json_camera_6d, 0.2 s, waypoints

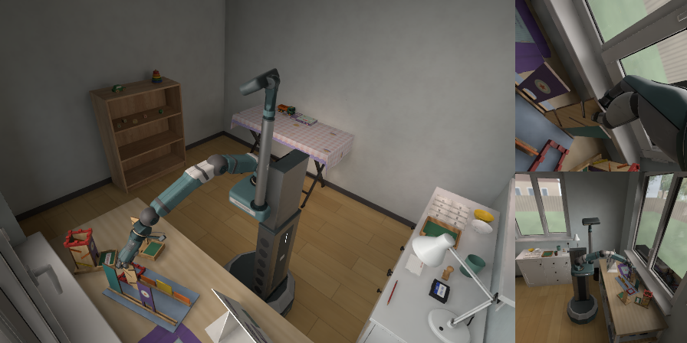R -544 389 1173, -35 70 62, -42 47 -77, 1, tips 15 38 124, 20 54 126, 5 55 125. Base. Camera 1284, 8 -82 -56
{"arm": {"position": [-0.544, 0.389, 1.173], "rotation": [0.836, 0.533, -0.129, -0.421, 0.474, -0.773], "gripper": 0.001, "thumb": [0.015, 0.038, 0.124], "index": [0.020, 0.054, 0.126], "middle": [0.005, 0.055, 0.125]}, "base": [0.000, 0.000, 0.000]}

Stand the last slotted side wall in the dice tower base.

{"arm": {"position": [-0.521, 0.347, 1.164], "rotation": [0.839, 0.530, -0.122, -0.418, 0.483, -0.769], "gripper": 0.000, "thumb": [0.017, 0.053, 0.119], "index": [0.020, 0.043, 0.122], "middle": [0.005, 0.051, 0.123]}, "base": [0.000, 0.000, 0.000]}
